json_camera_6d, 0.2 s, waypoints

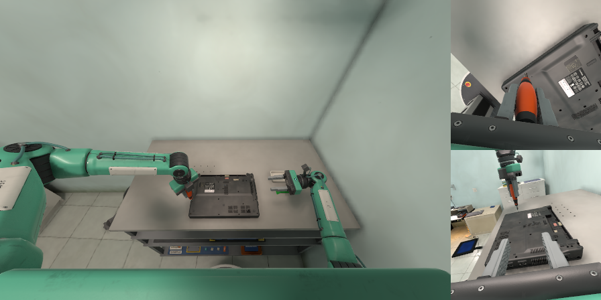R 227 164 733, -99 9 8, -1 -72 69, 50. L -170 198 695, 0 70 72, 72 -50 48, 26. Base. Head 0 46. Camera 760, 0 -69 -72
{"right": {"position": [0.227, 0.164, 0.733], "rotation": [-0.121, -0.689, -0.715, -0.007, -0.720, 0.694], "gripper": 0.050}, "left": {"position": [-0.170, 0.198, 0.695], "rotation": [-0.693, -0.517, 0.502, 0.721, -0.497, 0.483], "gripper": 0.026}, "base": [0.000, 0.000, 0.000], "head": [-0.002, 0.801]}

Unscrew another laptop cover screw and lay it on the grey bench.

{"right": {"position": [0.227, 0.164, 0.733], "rotation": [-0.121, -0.689, -0.715, -0.007, -0.719, 0.694], "gripper": 0.050}, "left": {"position": [-0.169, 0.201, 0.699], "rotation": [-0.965, -0.188, 0.183, 0.263, -0.691, 0.673], "gripper": 0.000}, "base": [0.000, 0.000, 0.000], "head": [-0.001, 0.801]}
